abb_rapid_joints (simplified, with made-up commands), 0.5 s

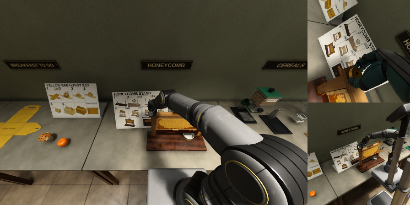R joints -41 -7 -20 122 6 29 -13, 424 163 301, -1 -1 -100, 87 49 -2, 21, tips 14 24 104, 20 57 105, 5 58 105. Torso joints 589. Base. Head 0 45. Camera 20 159 784, 71 0 -71, 0 -100 0
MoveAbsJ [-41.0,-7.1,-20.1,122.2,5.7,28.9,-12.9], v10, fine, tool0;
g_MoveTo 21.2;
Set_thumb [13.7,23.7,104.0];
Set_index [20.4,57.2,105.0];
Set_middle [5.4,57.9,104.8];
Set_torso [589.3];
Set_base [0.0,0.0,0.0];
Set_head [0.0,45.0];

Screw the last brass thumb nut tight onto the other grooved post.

MoveAbsJ [-32.7,1.3,4.5,113.8,-41.6,55.9,87.3], v200, fine, tool0;
g_MoveTo 6.1;
Set_thumb [14.8,41.7,98.0];
Set_index [18.4,49.3,103.0];
Set_middle [4.4,48.4,100.9];
Set_base [-0.1,0.0,0.0];
Set_head [-0.1,44.9];
